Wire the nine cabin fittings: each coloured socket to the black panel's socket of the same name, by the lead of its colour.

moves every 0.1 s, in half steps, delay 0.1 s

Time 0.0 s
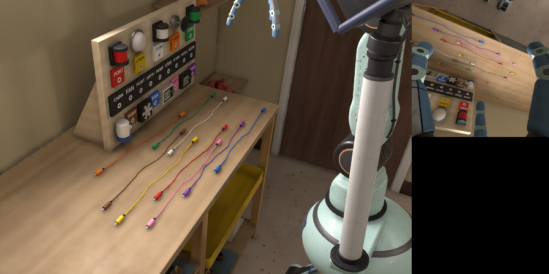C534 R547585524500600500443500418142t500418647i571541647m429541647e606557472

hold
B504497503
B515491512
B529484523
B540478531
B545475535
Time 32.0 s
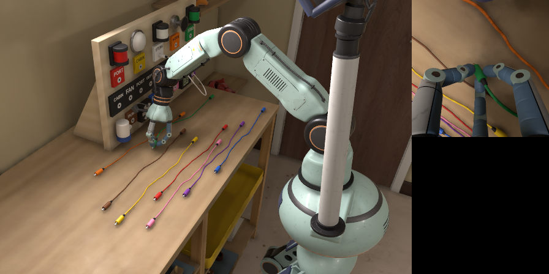C534 R467709556485595471543533584012t500483645i511507644m489506644e535599536

R536408536496514514500t500507498i491496496m508496496
R553400551496520520500t500508497i490495495m509496495
R561404559498522524500i490495494m510495494
R567404563498524526500t500509496i489494494m511495494
R567410567498526526500t500509495i488493493m512494493
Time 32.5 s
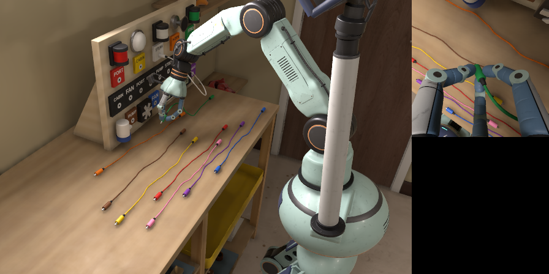C534 R478685566467590473549541577010t500484645i511506644m490505644e552582534

R569414573500528528500t500510495i487493492m513494492
R567420577502530528500t500511495i486493492m514493492
R565426585502532530500t500511494i485492491m515493491
R563436593504532530500t500512494i484492490m516493490
R557448603504532530500t500513493i483491489m517492489
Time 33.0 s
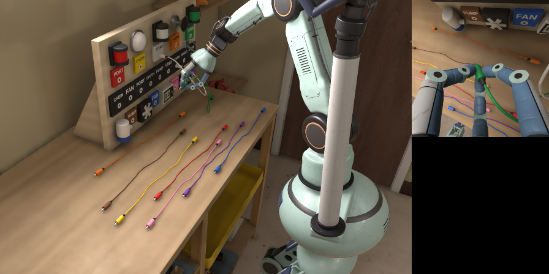C534 R495662587438577486555555563010t500484645i510506644m490505644e572570531

R553458611504534530500m518491489
R547472615506534530500t500514493i482490488m519491488
R542480619506532530500t500515492i481489487m519491487
R540490623506532528500t500516491i480489486m520490486
R538496625506534528500i479489485m521490485
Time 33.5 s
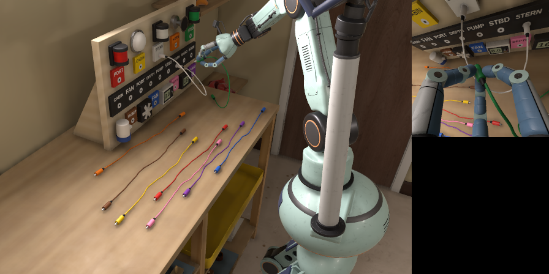C534 R509651617419557511554568549009t500485645i510506644m491505644e579571538

R534500624508536530500t500517490i478488484
R530502624508538530500i477488483m522489484
R524506624508538530500t500518490i476488483m523488483
R514510622508536530500t500519489i476487482m524488482
R483510602506526522500i475487481m525488481
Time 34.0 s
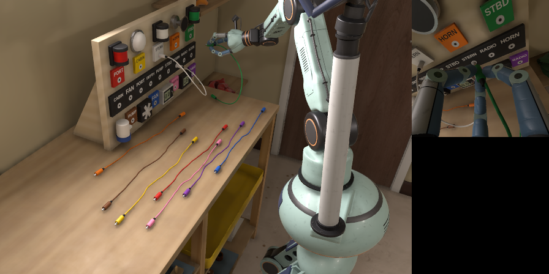C534 R519649652415532541548580536008t500485644i510506644m491505644e582582554

R451508579504516512500t500520488i474486480m526487480
R435508549504508506500t500521487i473486479m527487479
R440506525502504502500i473485478m527486478
R462504510t500522486i472485477m528486477
Ri471484476m529485476
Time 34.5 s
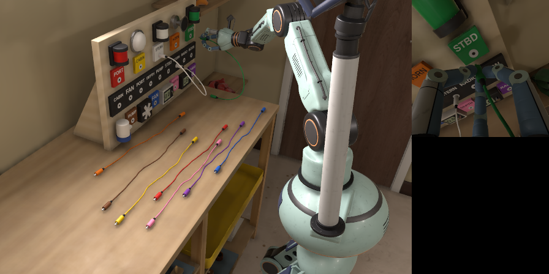C534 R509651672418521554544584533008t500486644i510506643m491505644e576595565

Rt500523485i471484475m529485475
Ri470484474m530485474
R498500500t500524484i469483473m531484473
hold
Rt500525483i468482471m532484471
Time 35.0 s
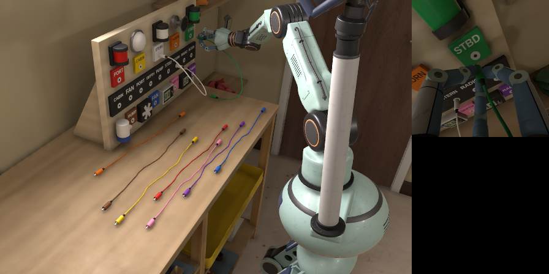C534 R508651672418521554544584533008t500486644i509506643m491505643e576595565

Rt500526482i467482469m533483470
R498500500
R492500506t500527481i466481467m534482468
R486502512
R484502514
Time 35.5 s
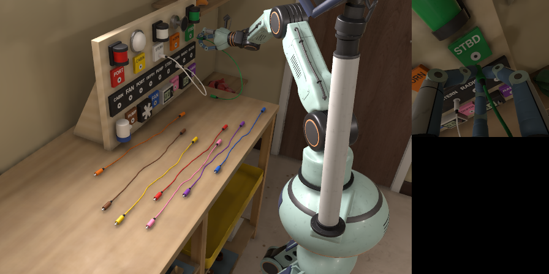C534 R507651673418521554544584533007t500486644i509506643m491506643e575596565

R484502512
R484502510
R484500508
R486500506
R488500506
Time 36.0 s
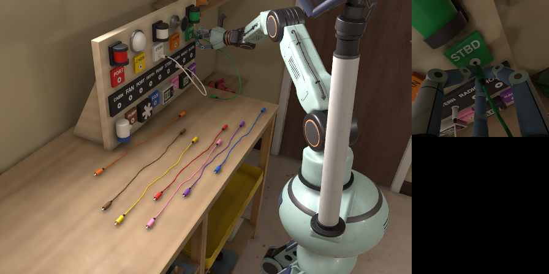C534 R503651675418521554544584533007t500486644i509506643m491506643e574599567

R492500504
hold
hold
hold
R498500502
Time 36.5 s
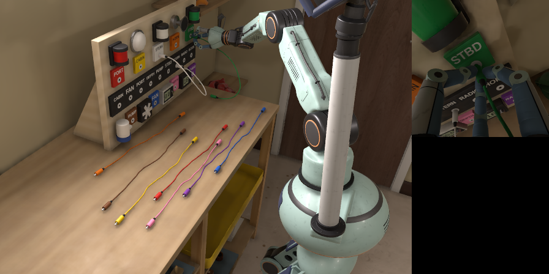C534 R501651676418521554544584533007t500487643i509507643m491506643e573600567

hold
Rt500526482i466482468m534483468
hold
R492498502
R484498506
R480498508
R476500508
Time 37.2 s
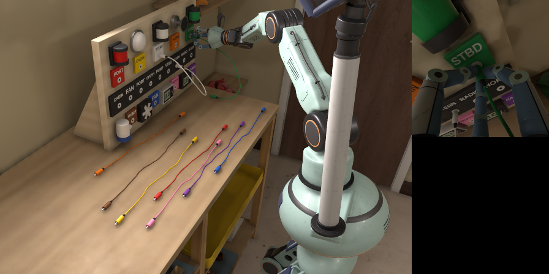C534 R501651676418521554544584533007t500487643i509507643m492506643e573601567

R476500508
Rt500526482i468479468m532480468
hold
hold
hold
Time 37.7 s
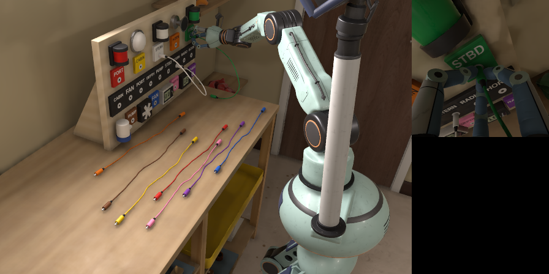C534 R499651677419521554544584533007t500487643i508508643m492506642e572602568

R492502504i469479469m531480470
R496502500t500520487i475483478m525484479
R498500500t500507496i490494494m510494494
Rt500499500i500501500m500501500
Rt500498500i502502500m498502500
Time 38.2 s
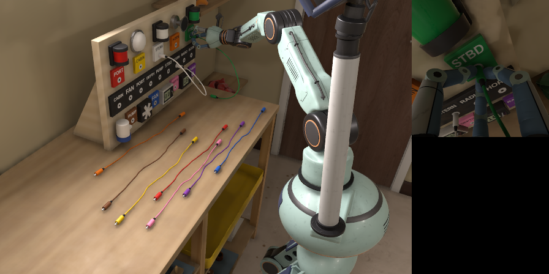C534 R499651677418521554544584533008t500486643i509508643m492506643e572601568

Rt500496500i503502500m497502500
Rt500490502i511504502m489505502
Rt500489502i513504502m487506503
Rt500490503i510503502m490504503
Rt500490504
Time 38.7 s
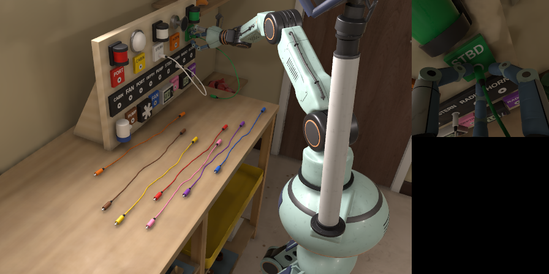C534 R499651677418521554544584533030t500478644i520513645m480512645e572601568

R496500500t500491504
Rt500490504
Rt500489504
hold
R498496498t500488503
R520492486t500488503
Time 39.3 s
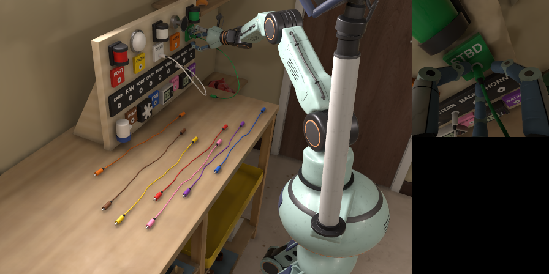C534 R500652677418521554543584533035t500476646i523514646m478513646e572601568

R548488473t500489503
R581484459t500502500
R597480449498500500500t500510498i497498500m504498500
R589478447488500494500t500511498
R571484451476498486500t500508499i497498501
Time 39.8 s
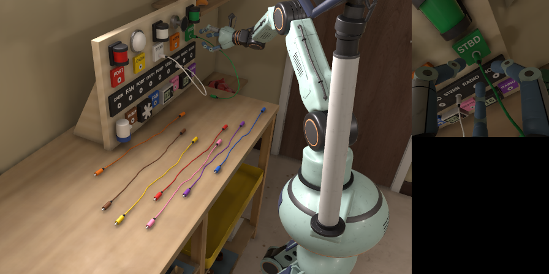C534 R515648668419521554543584533039t500469648i523513646m478513646e579590561

R544524467464500478500t500506499i497498500m503498500
R522568486454504471500t500505499i496498500
R510592498450508467500t500509497i490494496m510494496
R508596498450512465500t500502500i498499500m501499500
R508594492454514465500t500509496i489493494m512493494
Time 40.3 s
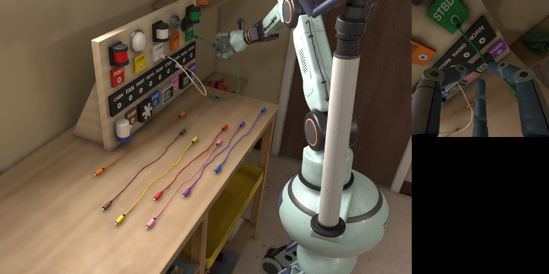C534 R526659660427554543560580503021t500481645i516509646m485509646e582585558

R506592490458516463500t500498502i503502502m496502502
R506598488460520463500
R504598488462522464500
R502596488468520466500
R500592492476518470500t500499500
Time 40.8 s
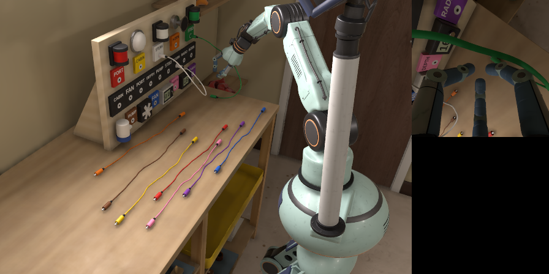C534 R528686657455586524579551465020t500481647i516509646m484509646e575596565

R498578494486512480500
R500562496494508490500
R500534498
hold
R500500500
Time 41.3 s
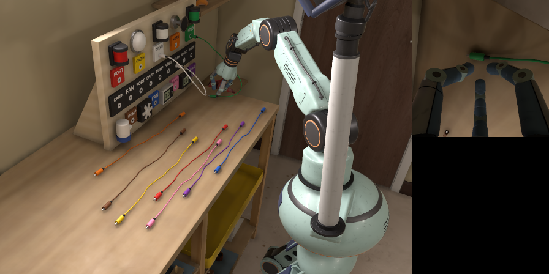C534 R528705656471594517581533452022t500481647i516510647m483509646e570608571

hold
R502496500500498500500
R510474500498488500500
R518454502498478498500
R518458506498466498500
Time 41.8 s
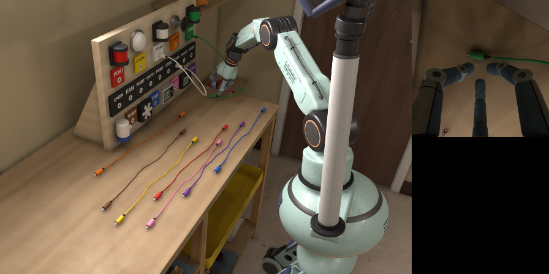C534 R529703656471594516583533455022t500481647i516510647m483509646e571607571

R512474510498456500500
R504500514498456500500
R496522516500462500500
R490540514502470502500
R488542510502478502500
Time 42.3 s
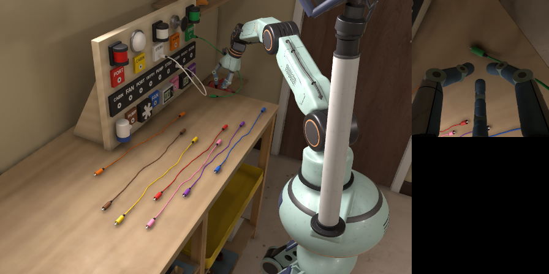C534 R531699658469595504594532486022t500481647i517510647m483509646e573615575

R492528506500488500500
R496510502500496500500
hold
hold
hold
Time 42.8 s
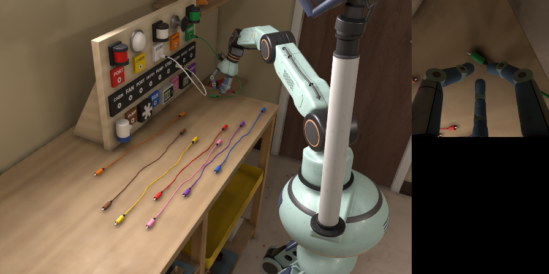C534 R530704659468595501595532497022t500481647i517510647m483509646e573623578

hold
R486516504500498500500
R474532506502494502500
R478538506
R492530504t500498500i502501500m498501500
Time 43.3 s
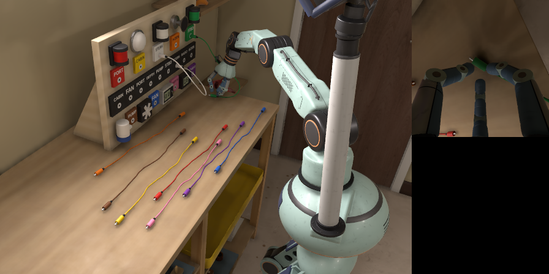C534 R526709660467594501594533499022t500481647i517510647m483509646e572627579

R500520500500500500500
R500514498
R498506500
R494506500
R492506500
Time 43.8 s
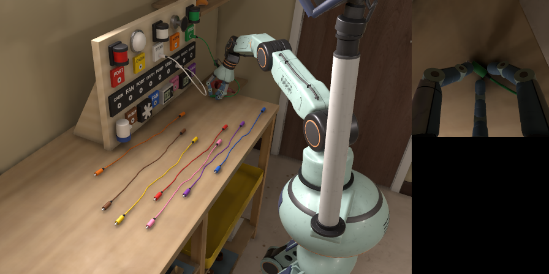C534 R526713660467594501594533499026t500479646i518511646m482510646e571631580

R492508500
R492508500i501500501
R494510500t500499501i502500501m499501501
Rt500498501
R496510498t500499501i497498501m503499501
